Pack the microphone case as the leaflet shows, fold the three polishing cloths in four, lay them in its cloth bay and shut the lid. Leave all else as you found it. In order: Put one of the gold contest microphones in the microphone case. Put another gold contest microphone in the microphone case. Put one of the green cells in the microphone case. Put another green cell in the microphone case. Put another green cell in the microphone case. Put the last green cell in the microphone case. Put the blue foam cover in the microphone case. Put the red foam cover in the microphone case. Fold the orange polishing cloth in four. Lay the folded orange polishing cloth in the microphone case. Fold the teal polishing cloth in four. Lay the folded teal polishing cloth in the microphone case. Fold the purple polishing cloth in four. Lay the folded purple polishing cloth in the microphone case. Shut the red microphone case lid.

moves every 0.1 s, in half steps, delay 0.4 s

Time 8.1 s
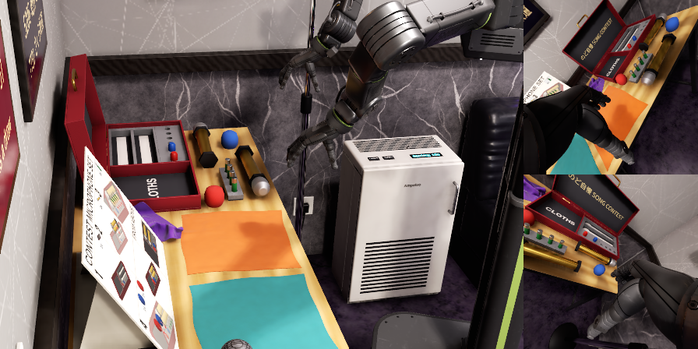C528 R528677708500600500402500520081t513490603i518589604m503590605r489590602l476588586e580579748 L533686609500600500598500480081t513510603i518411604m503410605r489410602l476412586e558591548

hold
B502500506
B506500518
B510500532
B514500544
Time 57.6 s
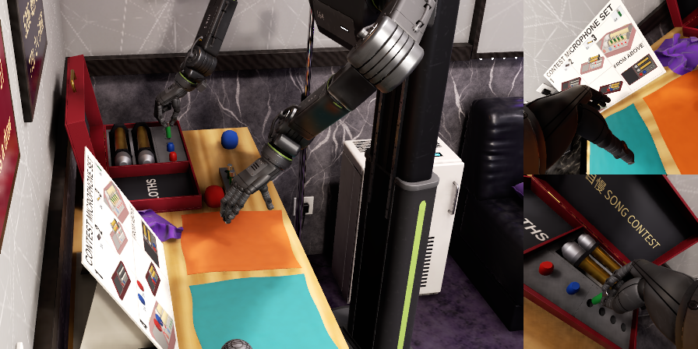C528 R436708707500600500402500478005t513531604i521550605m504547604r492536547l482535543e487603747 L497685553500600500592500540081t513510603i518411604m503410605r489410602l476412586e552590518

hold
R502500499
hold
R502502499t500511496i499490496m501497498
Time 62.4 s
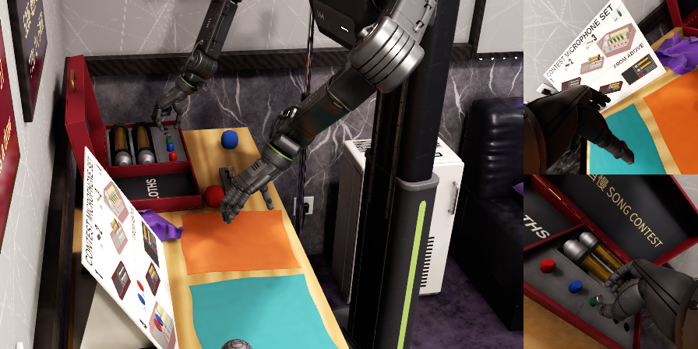C528 R436709706500600500402500478028t512519604i520560605m505559606r492533555l482533550e487605746 L497685553500600500592500540081t513510603i518411604m503410605r489410602l476412586e552590518

R549498455e495500496
R578498430
R590498416
R596498414
R597498411
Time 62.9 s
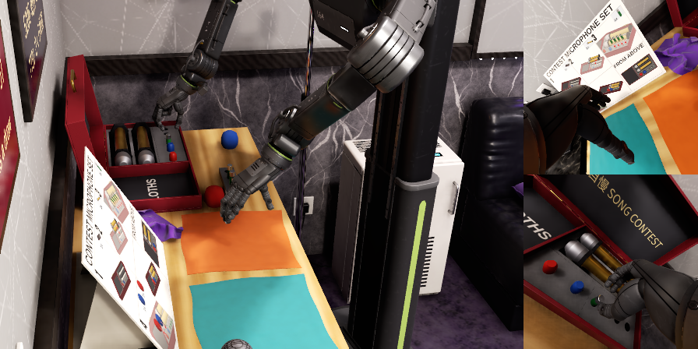C528 R438709705500600500402500478028t512519604i520560605m505559606r492533555l482533550e487605746 L497685553500600500592500540081t513510603i518411604m503410605r489410602l476412586e551590518

R598498413
R595498413e488546462
R595498413e487552455
R595498413e488558449
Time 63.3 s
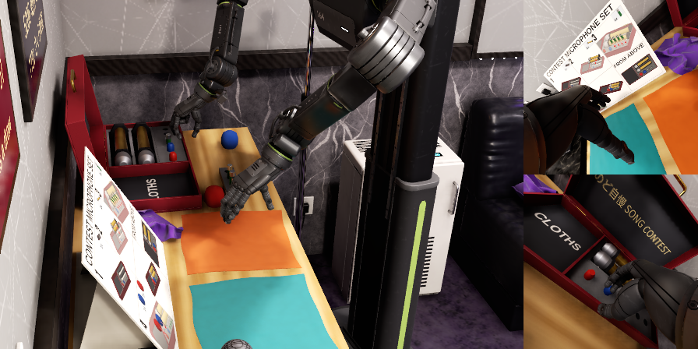C528 R453709690500600500402500478028t512519604i520560605m505559606r492533555l482533550e486608744 L497685553500600500592500540081t513510603i518411604m503410605r489410602l476412586e552590518

R588502420e494562447
R576508434e498558450
R557516452
R536524472
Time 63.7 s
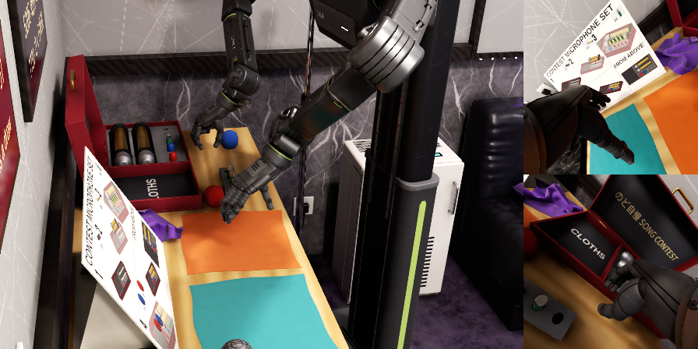C528 R469709674500600500402500479028t512519604i520560605m505559606r492533555l482533550e485616739 L497685553500600500592500540081t513510603i518411604m503410605r489410602l476412586e551590518

R520528486
R509528496
R504524499
R501522502
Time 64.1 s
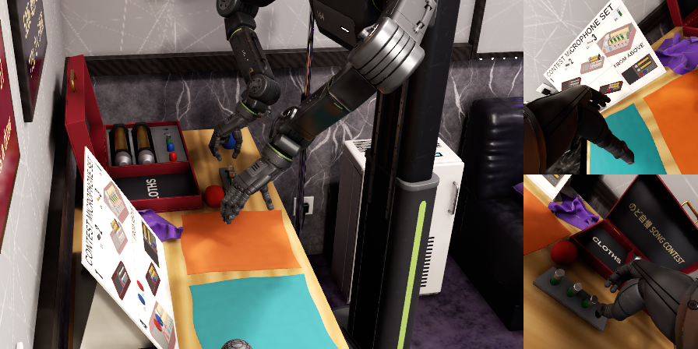C528 R481711663500600500402500478028t512519604i520560605m505559606r492533555l482533550e484626730 L497685553500600500592500540081t513510603i518411604m503410605r489410602l476412586e552590518

R501516502
R503510500
hold
hold
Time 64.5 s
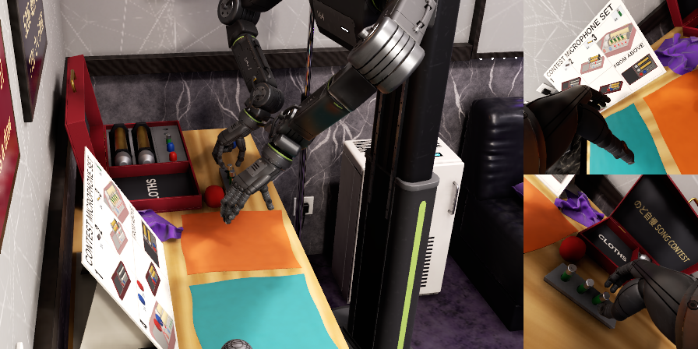C528 R483715662500600500402500478028t512519604i520560605m505559606r492533555l482533550e485630727 L497685553500600500592500540081t513510603i518411604m503410605r489410602l476412586e552590518

hold
Rt500503500i500497500m500497500
Rt500505500i500495500m500494500
Ri500495500
Rt500505500i500495500m500494500
Rt500504500i500495500m500494500
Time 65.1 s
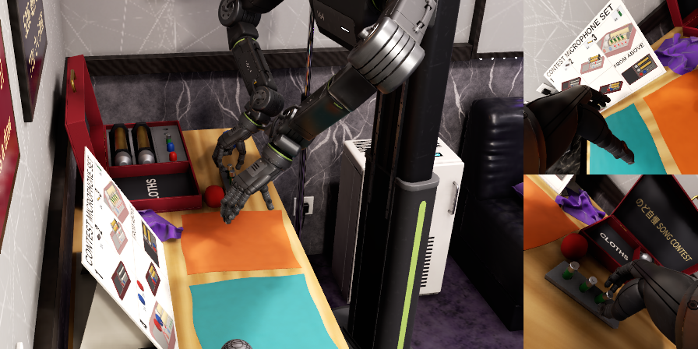C528 R483717662500600500402500478028t512519604i520560605m505559606r492533555l482533550e486631726 L497685553500600500592500540081t513510603i518411604m503410605r489410602l476412586e552590518

Rt500504500i500495500m500494500
Rt500504500i500495500m500494499
Rt500504500i500495500m500494499
Rt501500500i500494500m500499500
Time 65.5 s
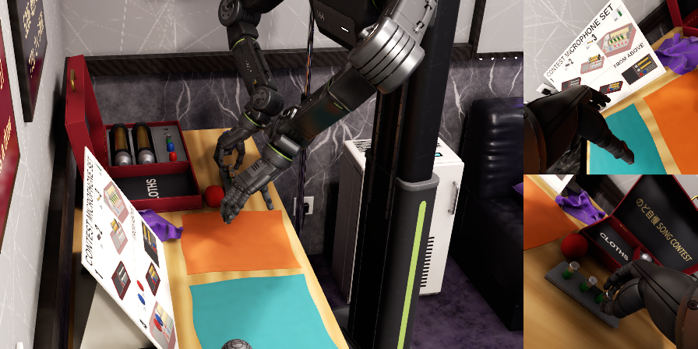C528 R483717662500600500402500478017t512524604i520554605m505553606r492533555l482533550e486631726 L497685553500600500592500540081t513510603i518411604m503410605r489410602l476412586e552590518

Rt501507498i499497499m500497499
Rt501515495i498495497m500495497r500500498l500500498
Rt501515495l501500498
Rm500494497r500500497
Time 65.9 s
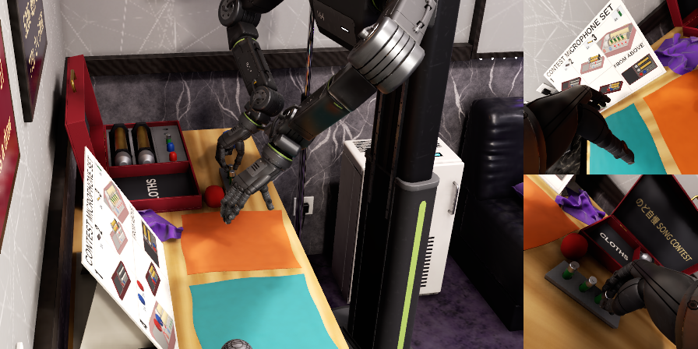C528 R483717662500600500402500478009t512527605i520549606m505547606r492533555l482533550e486631726 L497685553500600500592500540081t513510603i518411604m503410605r489410602l476412586e552590518

Rt501512496i499494498l501500498
Rr500500498
Rr500500498l500500498
hold
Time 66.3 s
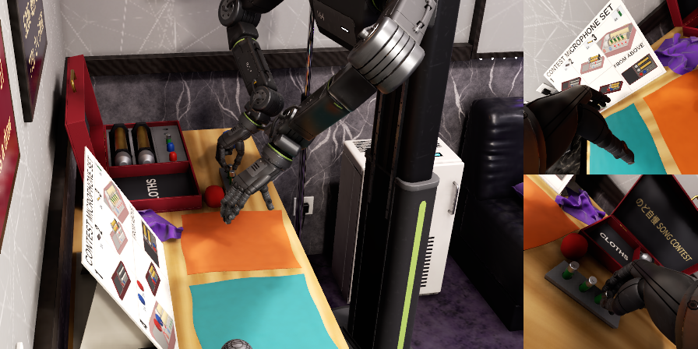C528 R483717662500600500402500478007t513529604i520549605m505547606r492533554l482533548e486631726 L497685553500600500592500540081t513510603i518411604m503410605r489410602l476412586e552590518

Rr500500498l500500498
hold
Rt500511496r500500498l500501498
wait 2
R500488500r500501499l500501499
R500480500
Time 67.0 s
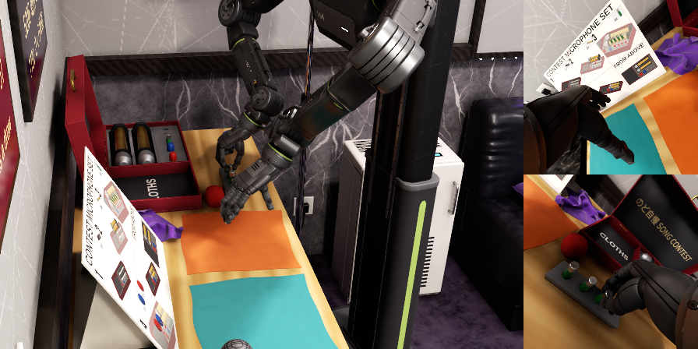C528 R483717662500600500402500478006t513529604i520549605m506547606r492533549l482533544e486631726 L497685553500600500592500540081t513510603i518411604m503410605r489410602l476412586e552590518

R501472502
R501468502
R500460503r499501499
R495454506e489472515
R485456523
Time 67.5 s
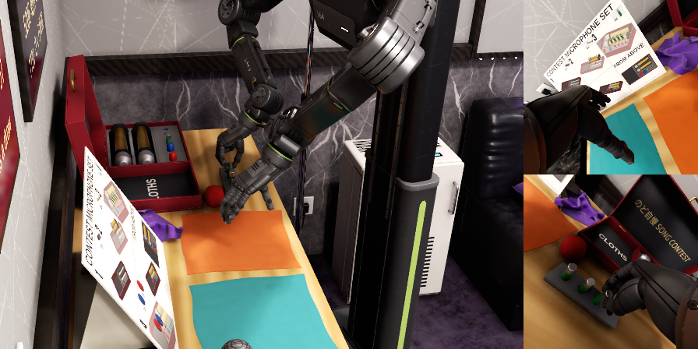C528 R483715662500600500402500478006t513529604i520549605m506547606r492534548l482535543e485630727 L497685553500600500592500540081t513510603i518411604m503410605r489410602l476412586e552590518

R470466544
R451480569
R438490589
R430494602
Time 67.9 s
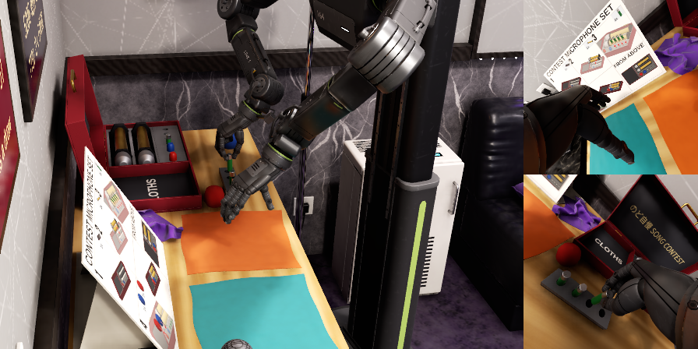C528 R482708662500600500402500478006t513529604i520549605m506547606r491535547l482535543e485627729 L497685553500600500592500540081t513510603i518411604m503410605r489410602l476412586e552590518

R428496605t501512496i498493497m499493496r500501500
R428498605t501514496i498492497m499492496
R428498605t501515495
R427496604t501516494i498491497m500491496
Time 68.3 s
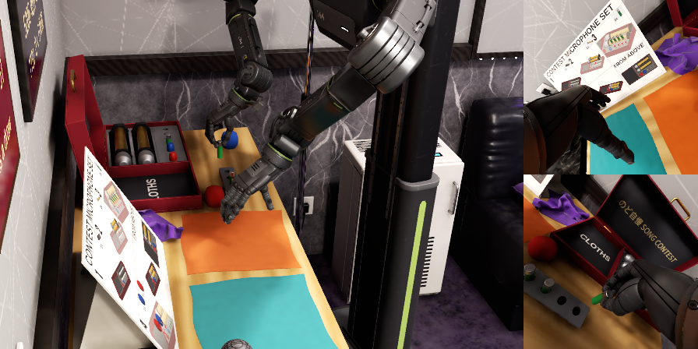C528 R473705675500600500402500478006t513529604i520549605m506547606r491535547l482535543e485617738 L497685553500600500592500540081t513510603i518411604m503410605r489410602l476412586e551590518

R427496604
R427496601
R429498593
R429502570
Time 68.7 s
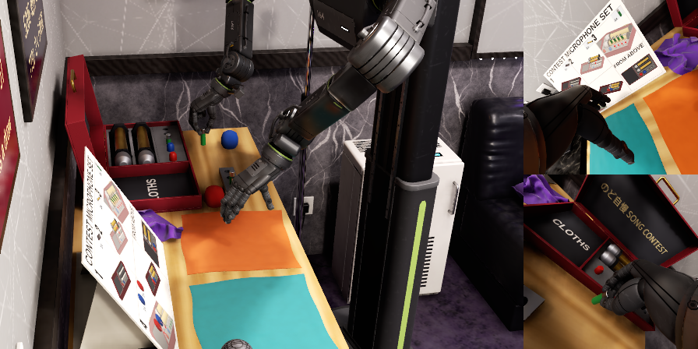C528 R461705693500600500402500478006t513529604i520549605m505547605r491536547l482535543e490606748 L497685553500600500592500540081t513510603i518411604m503410605r489410602l476412586e552590518

R431504544e486500490
R435508519e477510482
R441510503e474516477
R459514497
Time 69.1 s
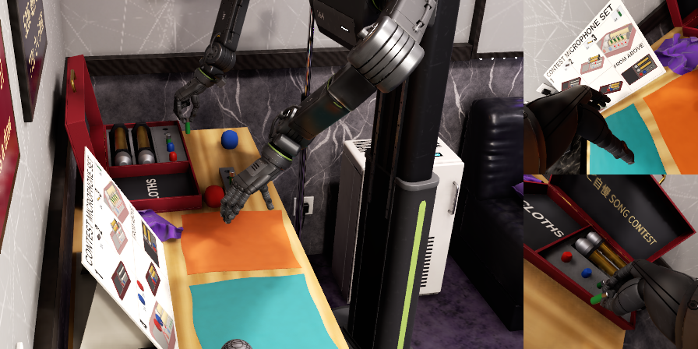C528 R448705711500600500402500478006t513529604i520549606m506547606r491536547l482535543e493599752 L497685553500600500592500540081t513510603i518411604m503410605r489410602l476412586e551590518

R476516497
R493516500
R500516500
hold
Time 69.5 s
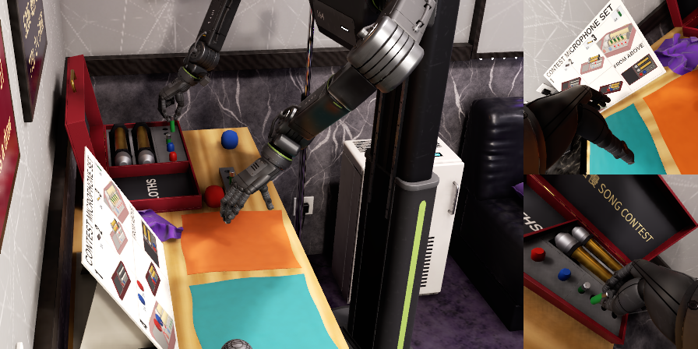C528 R436707715500600500402500478006t513529604i520549606m506547606r491536547l482535543e490600750 L497685553500600500592500540081t513510603i518411604m503410605r489410602l476412586e551590518

R502506499
hold
hold
R503498500
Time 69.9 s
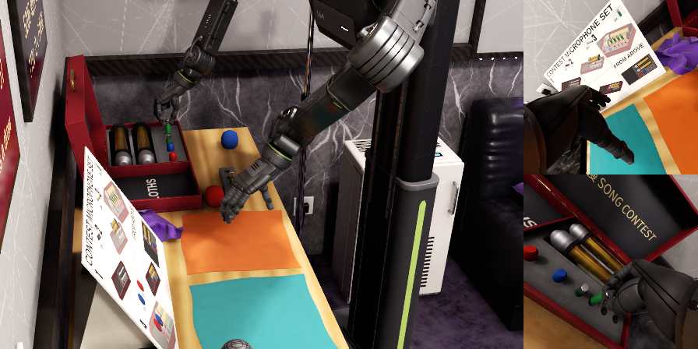C528 R434710715500600500402500478006t513529604i520549606m506547606r491536547l482535543e488603747 L497685553500600500592500540081t513510603i518411604m503410605r489410602l476412586e551590518

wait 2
R502500503
hold
R502502503m499490494
R501504502
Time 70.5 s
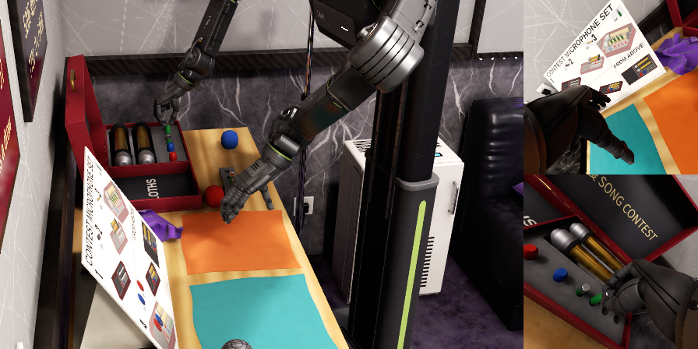C528 R434710715500600500402500478006t513529604i520549606m506547606r491536547l482535543e488604747 L497685553500600500592500540081t513510603i518411604m503410605r489410602l476412586e551590518

R503506500
R503508500
R503508500
R502508499
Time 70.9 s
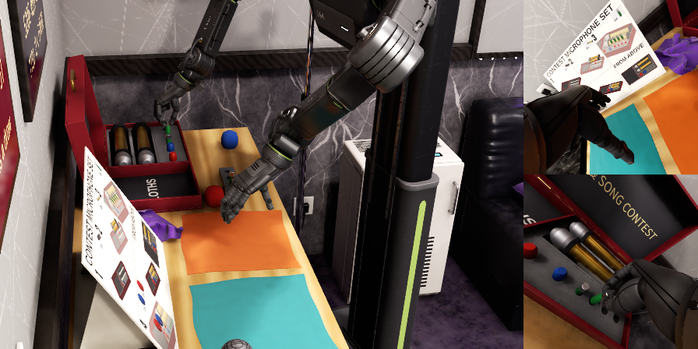C528 R434711715500600500402500478006t513529604i520549605m506547606r491536547l482535543e488604747 L497685553500600500592500540081t513510603i518411604m503410605r489410602l476412586e551590518

R502510499
R503510498
R504514499
R504516499
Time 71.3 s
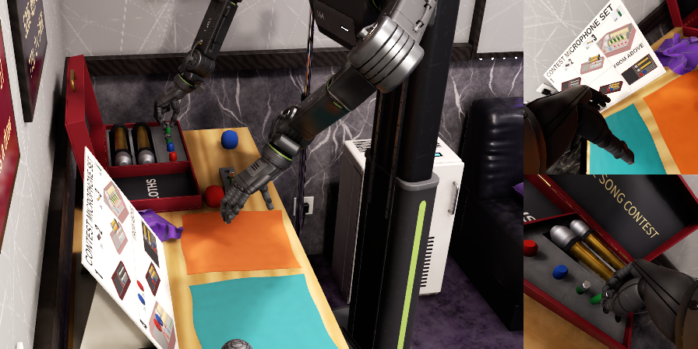C528 R434712715500600500402500478006t513529604i520548605m507546605r491536547l482535543e488605746 L497685553500600500592500540081t513510603i518411604m503410605r489410602l476412586e551590518

R504518502
R503518500
R504516499t504515495i499490496m499497499
hold
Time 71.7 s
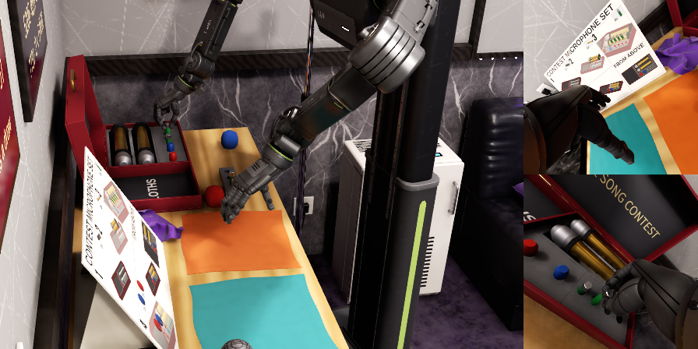C528 R434713715499600500402500478006t513529604i520549605m507546605r491536547l482535543e488606746 L497685553500600500592500540081t513510603i518411604m503410605r489410602l476412586e551590518

Rt503512495i499495498m499497499
Rt502511496m499495498
Rt500498502i500500502m500500502r500498508l500498507
Ri501500502
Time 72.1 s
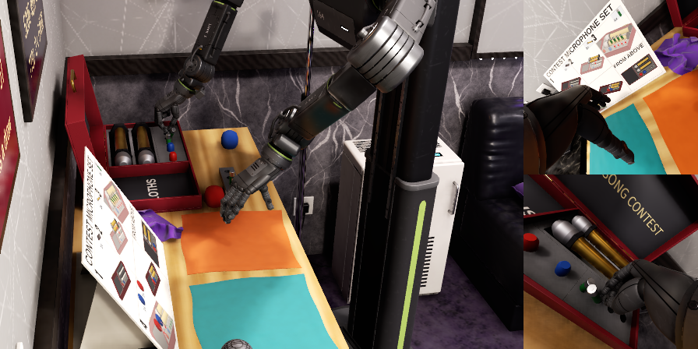C528 R434716715500600500402500478000t512535602i519542603m506542603r491536547l482535543e488608745 L497685553500600500592500540081t513510603i518411604m503410605r489410602l476412586e551590518

Rt500500502i501498501
Ri500499500
Rt501507497i499496498m500496498r500501500l501500500
R502496499500498500500t501515494i498492497m499492497r500500498l501500498
